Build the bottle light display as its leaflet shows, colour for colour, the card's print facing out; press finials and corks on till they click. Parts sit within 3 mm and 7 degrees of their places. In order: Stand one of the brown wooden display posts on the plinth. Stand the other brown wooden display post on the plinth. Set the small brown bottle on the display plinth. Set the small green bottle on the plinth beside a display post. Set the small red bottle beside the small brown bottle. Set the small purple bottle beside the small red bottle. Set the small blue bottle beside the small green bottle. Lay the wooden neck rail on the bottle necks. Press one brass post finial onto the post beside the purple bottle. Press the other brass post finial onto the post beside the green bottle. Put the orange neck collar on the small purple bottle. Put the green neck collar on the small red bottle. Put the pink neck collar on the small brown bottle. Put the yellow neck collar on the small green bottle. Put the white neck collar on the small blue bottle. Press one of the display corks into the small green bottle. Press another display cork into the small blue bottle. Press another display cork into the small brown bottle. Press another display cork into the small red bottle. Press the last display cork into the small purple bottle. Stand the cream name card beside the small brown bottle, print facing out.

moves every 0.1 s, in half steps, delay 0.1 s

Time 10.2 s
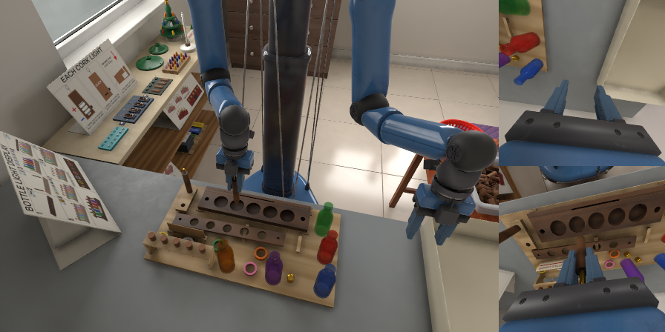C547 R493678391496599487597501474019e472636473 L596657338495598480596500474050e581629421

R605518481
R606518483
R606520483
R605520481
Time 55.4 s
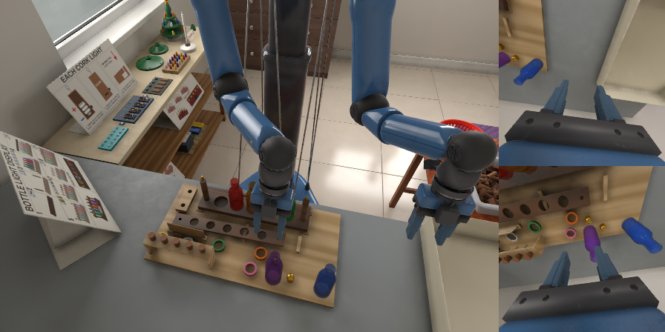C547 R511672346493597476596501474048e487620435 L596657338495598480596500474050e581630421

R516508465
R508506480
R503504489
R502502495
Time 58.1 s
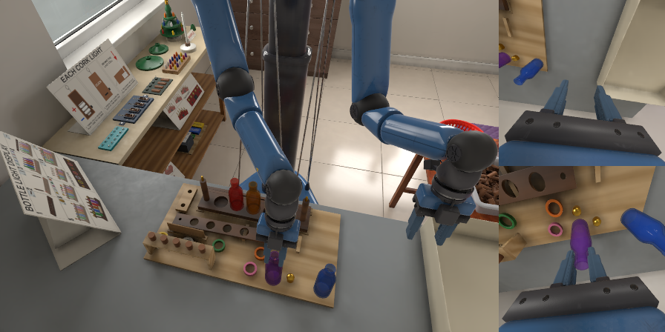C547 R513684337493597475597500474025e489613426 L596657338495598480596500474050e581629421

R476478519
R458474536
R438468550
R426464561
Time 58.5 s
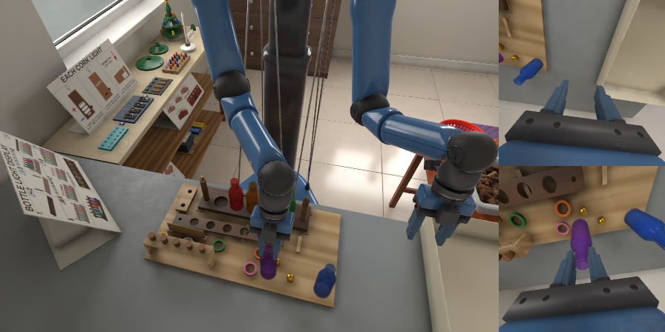C547 R506678343494597475597499474027e484621436 L596658338495598480596500474050e581629421

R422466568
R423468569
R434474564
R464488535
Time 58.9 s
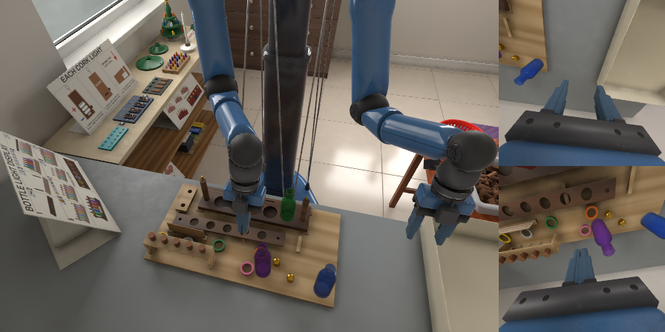C547 R489670357494596474597499474000e475630451 L596657338495598480596500474050e581629421

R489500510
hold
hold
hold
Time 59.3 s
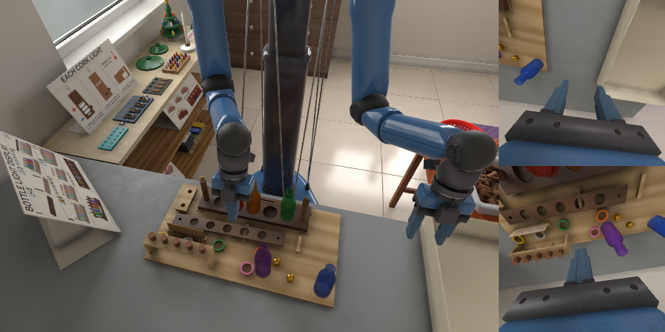C547 R487670360493597475597500474000e475630452 L596657338495598480596500474050e581629421

R500498500
R505500497500500500540
R517504489500500500540
R537506476500500500540
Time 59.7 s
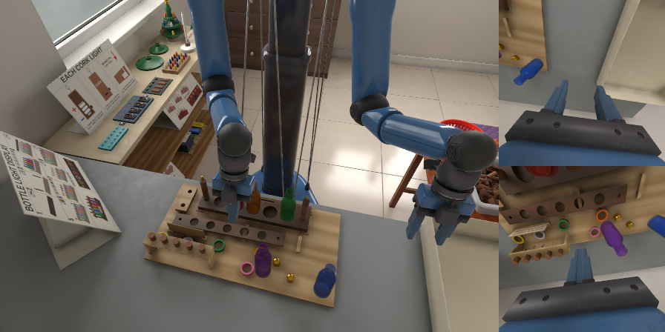C547 R488670360493597475597500474000e476630450 L596657338495598480596500474050e581629421

R555510462500500500540
R563510456500500500540
R561508457500500500533
R549506463
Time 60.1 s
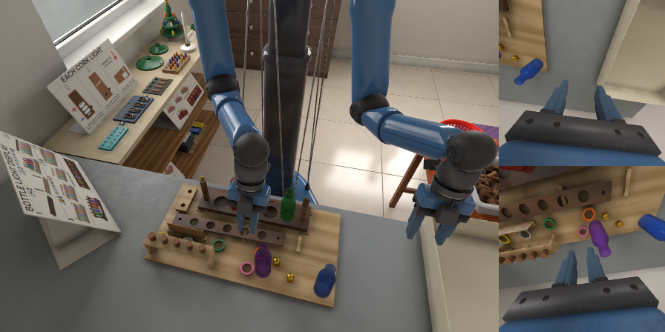C547 R499672351493597475596500474037e482625441 L596657338495598480597500474050e581630421

R533504476
R518502486
R509502491
R504504495
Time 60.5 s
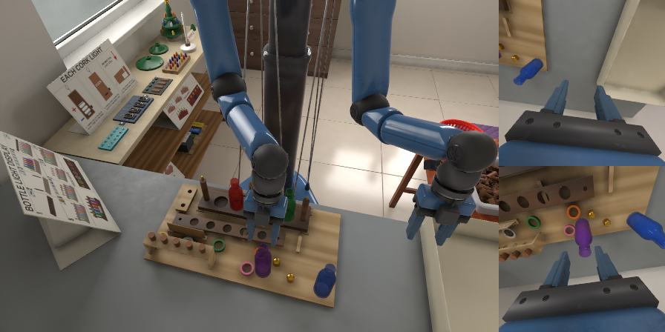C547 R506673346493597475597500474048e484621436 L596657338495598480596500474050e581629421

hold
hold
hold
hold
hold
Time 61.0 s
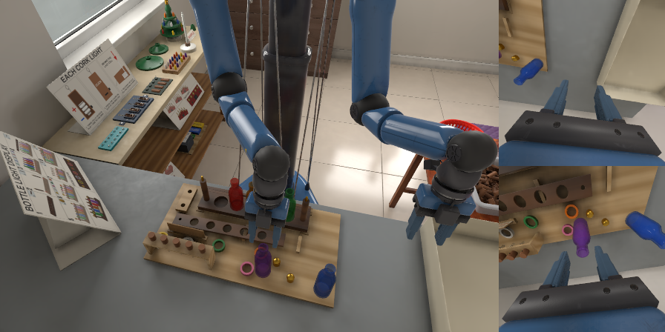C547 R506674346493597475597500474048e485621436 L596657338495598480596500474050e581629421

R499518494
R496536488
R496540488
R497534490500500500460
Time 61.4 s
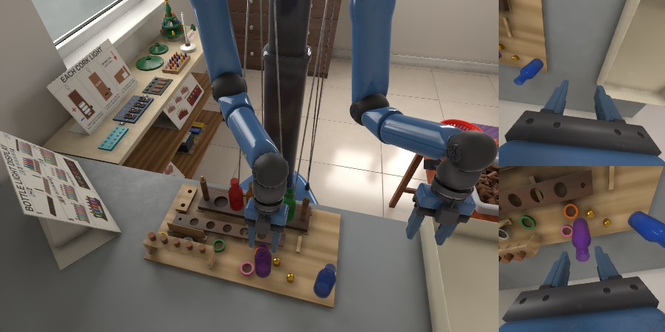C547 R506680344493597475597500474048e485620434 L596657338495598480596500474050e581629421

R499522494500500500460
R499510498499500498460
R500504500
R500502500498500501460
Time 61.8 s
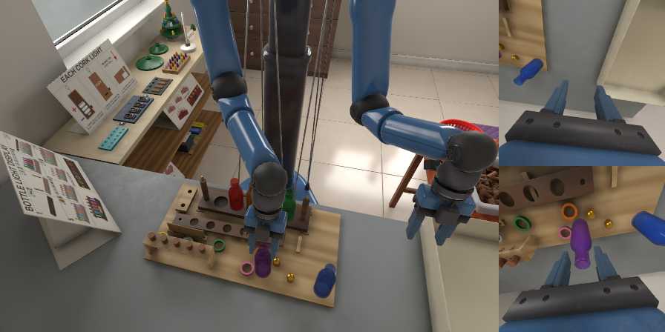C547 R506684343494597475597499474031e485620433 L596657338495598480596500474050e581629421

R500500500500500500469
R500498500500500500500
hold
hold
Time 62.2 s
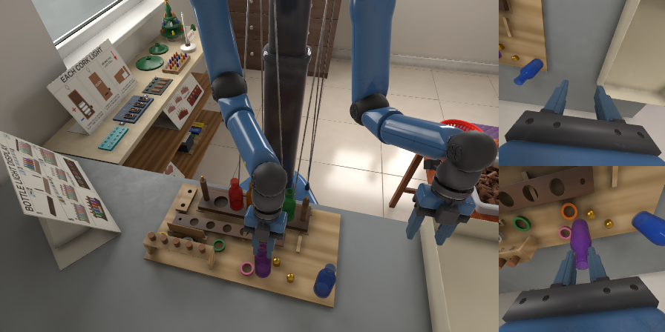C547 R506684343493597475597500474025e485620433 L596657338495598480596500474050e581630421

hold
R498482501
R497464504
R492452511
R482446521
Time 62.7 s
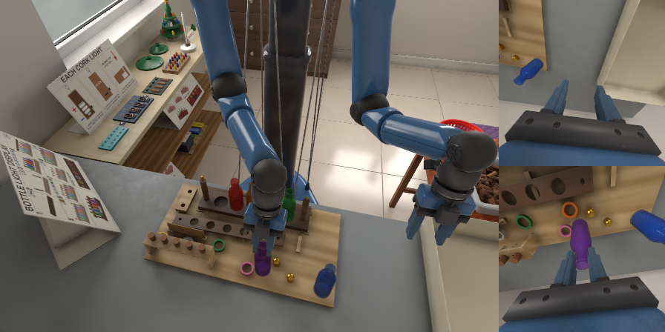C547 R505679343494597475597500474025e484621435 L596657338495598480596500474050e581629421

R465446541
R451448557
R442462571
R436476576
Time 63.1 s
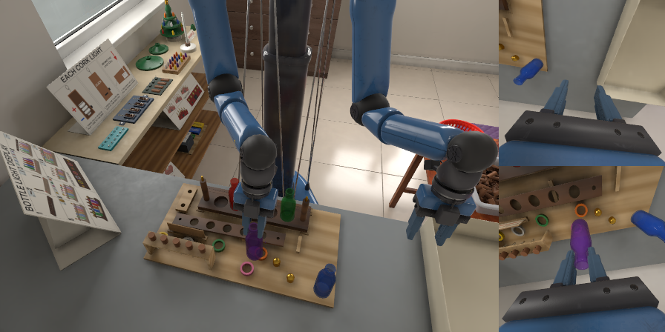C547 R497667353494596474597499474025e479628446 L596658338495598480596500474050e581629421

R435490579
R433498580
R436504581
R440510583
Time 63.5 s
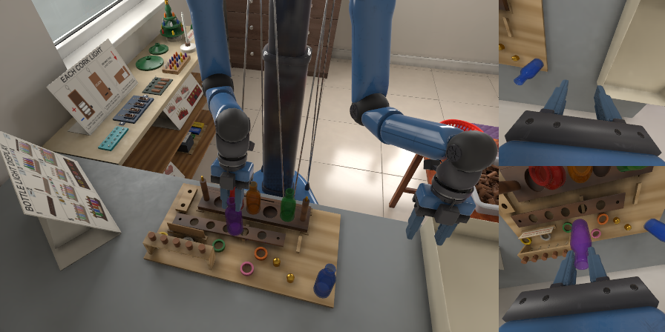C547 R483665370494596474597499474025e472634462 L596657338495598480596500474050e581629421

R449518588
R459524589
R475530583
R492534572
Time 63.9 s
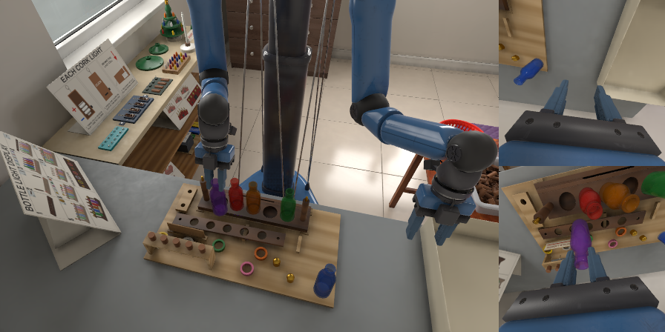C547 R472669389494596474597499474025e468637483 L596657338495598480596500474050e581629421

R500530552
R503522532
R505514518
R503508510
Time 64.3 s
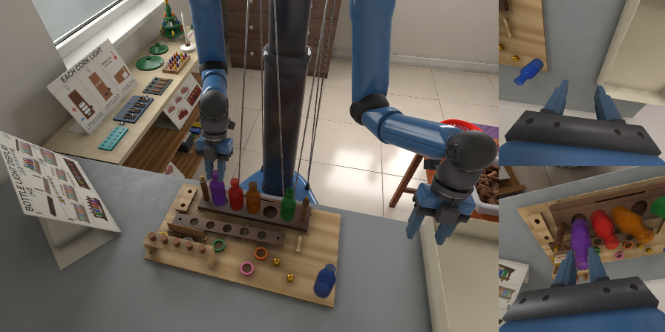C547 R472675400493597475597500474025e467636492 L596657338495598480596500474050e581629421

R500504504
hold
hold
hold
hold
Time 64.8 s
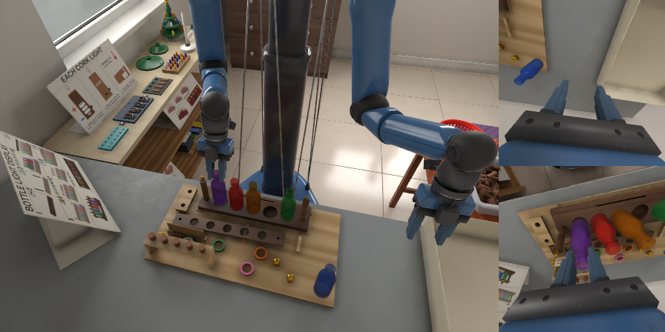C547 R472676400493597475597500474025e467636493 L596657338495598480596500474050e581629421

R502504499
R502510499
R500514500
R500518500
R501518502
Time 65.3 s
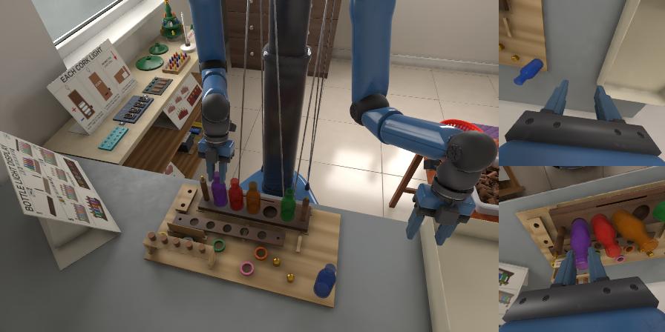C547 R473679400493597475597500474025e467636493 L596657338495598480596500474050e581629421

R500516500
R500508500
hold
hold
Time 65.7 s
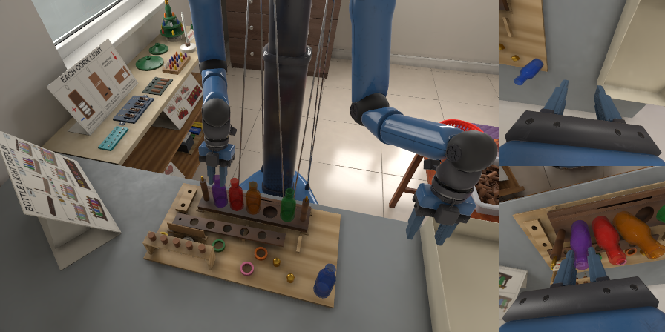C547 R473682400493597475597500474025e467636494 L596657338495598480596500474050e581629421

R500500500500500500510
R500500500500500500508
hold
hold
hold
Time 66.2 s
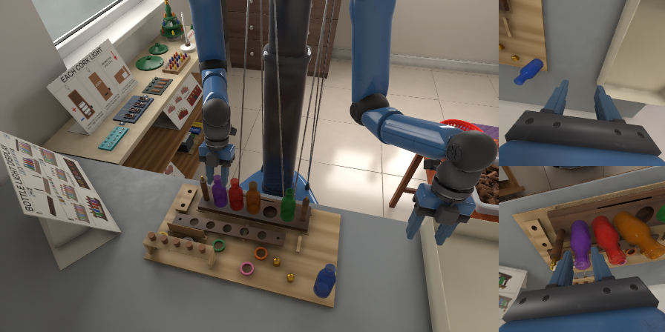C547 R473682400493597475597500474034e467636493 L596657338495598480596500474050e581629421

hold
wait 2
R501484506 L484504499500500500497
R501466511 L464512496
R496456513 L437522492498500501500
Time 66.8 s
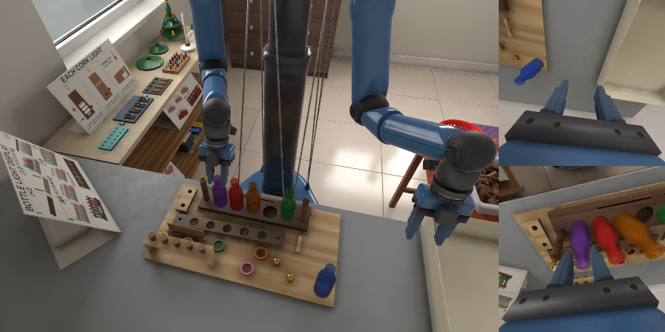C547 R473679401493597475597500474033e467636494 L594658337495598480597500474050e580630422

R488452515 L417528492496500502500
R468450521502500499500 L406530488496500500500
R448452525 L403528487496500500500
R425464525 L401530488496500502500
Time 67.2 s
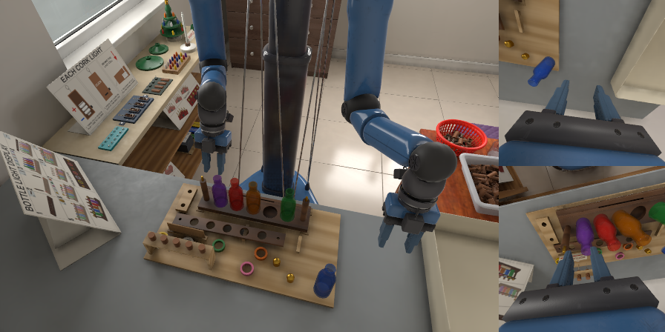C547 R468669405494597475597499474033e468636496 L575664335495597478597499474047e573631424

R411476524503500501500 L401530488496500502500
R402490524 L408528487496500502500
R398500521503500501500 L418526489
R397506520 L439520491
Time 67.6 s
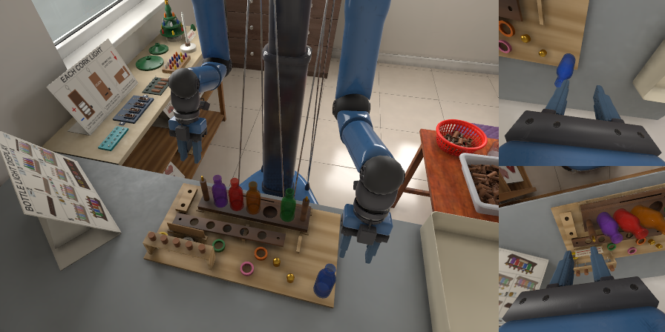C547 R448664410494597476597499474033e472636496 L555671332494597476597499474047e568631424

R397508520503500501500 L461512495
R397510520 L478508498
R397510520503502501500 L487506498498500501500
R397510518
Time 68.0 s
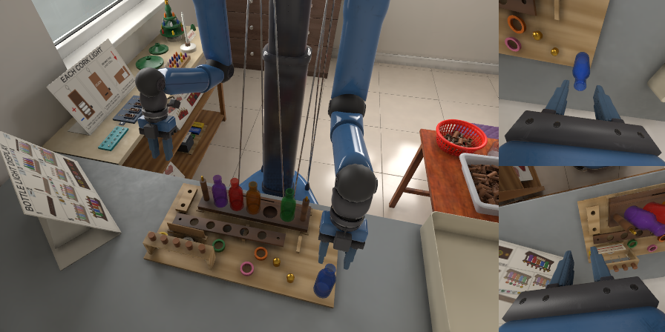C547 R426666415495597478597499474033e471636488 L547674331494597476597500474047e566630423

R398510517503500501500
R405508518
R413506516
R436504511
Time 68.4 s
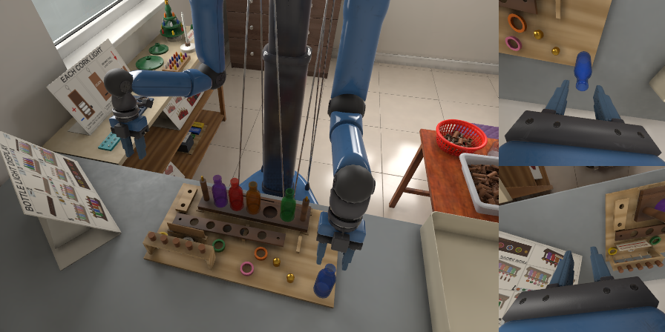C547 R405668419496598479597499474033e463636480 L546674331494597475597500474047e566630423

R459502508
R476500506
R486500503503500501500
hold
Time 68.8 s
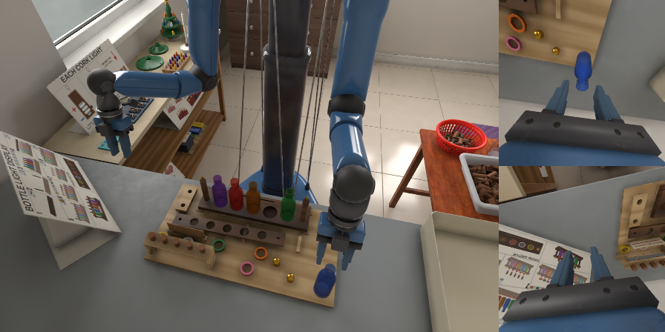C547 R396669420495598479597499474033e460636478 L546674331494597475597500474047e566630423

hold
hold
L500518496
L500536491
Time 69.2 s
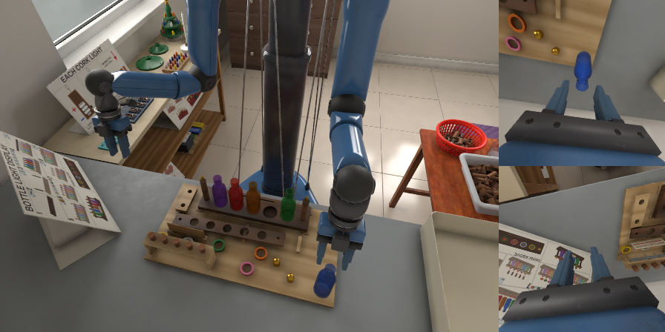C547 R396669420495598480597499474033e460636477 L546675331494597475597500474047e566630423

L500540491
L498532492500500500460
L497522495500500500460
L499512498500500500460
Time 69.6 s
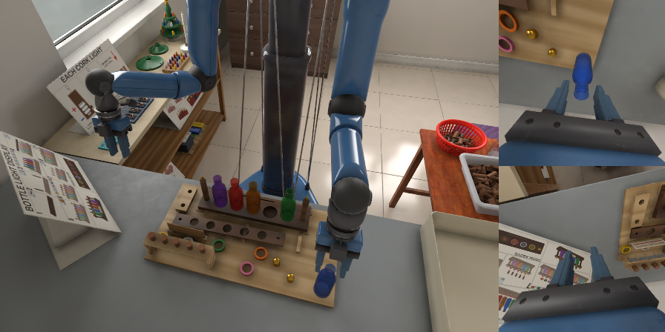C547 R396669420495598480597500474033e460636477 L546683329494597476597500474047e565630422

L500504500498500501460
L500502500498500501471
L500500500500500500500
hold
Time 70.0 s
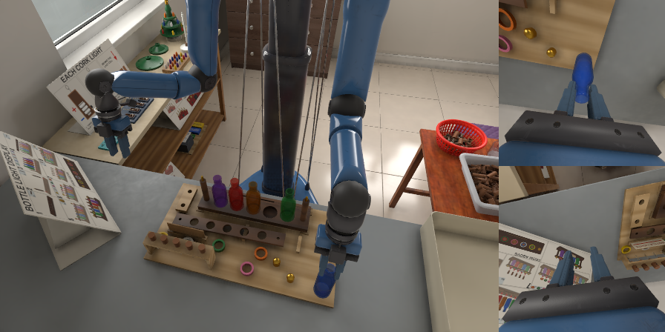C547 R396669420495598480597500474033e460636477 L546684329494597475597500474025e565630422

hold
hold
hold
hold
L500484500
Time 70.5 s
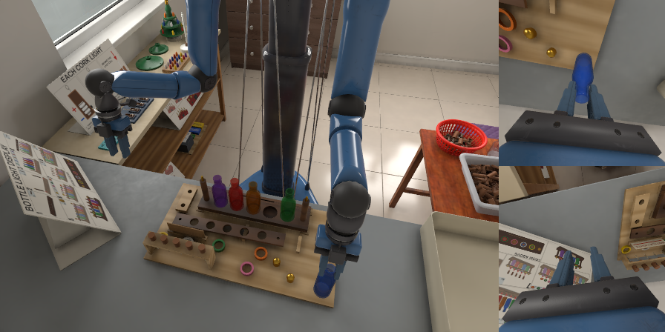C547 R396669420495598480597500474033e460636477 L546684329494597475597500474025e565630422

L499466503
L491452509
L481446524
L464446544
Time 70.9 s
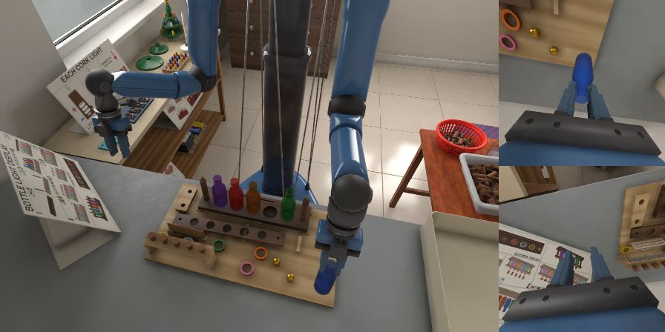C547 R396669420495598480597500474033e460636477 L544676330494597475597500474025e565630423

L449452563
L441464573
L437478578
L435490579
